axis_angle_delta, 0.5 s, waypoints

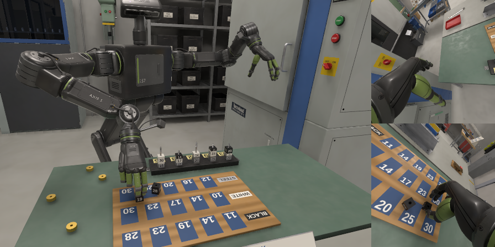R 491 -344 54, 1 0 -100, 88 -47 1, 35, tips 15 22 124, 24 72 125, 6 72 125, -10 40 66, -22 39 60. L 501 329 336, 0 0 -100, -100 0 0, 96, tips 15 12 123, 21 -106 124, 4 -106 125, -13 -107 122, -28 -104 102. Base. Camera 994 -674 480, -65 68 -34, 71 70 3

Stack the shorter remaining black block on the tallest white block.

right position: 0.0 0.0 -2.8; rotation: 0.14 0.47 -0.87 0.1; gripper: 2.4; thumb: 0.1 0.7 0.0; index: 0.0 -0.5 0.0; middle: 0.0 -0.6 0.0; ring: 0.0 0.0 0.0; little: 0.0 0.0 0.0
left position: 0.0 0.1 0.0; rotation: 0.79 0.39 0.48 0.3
base: -0.1 0.0 0.0
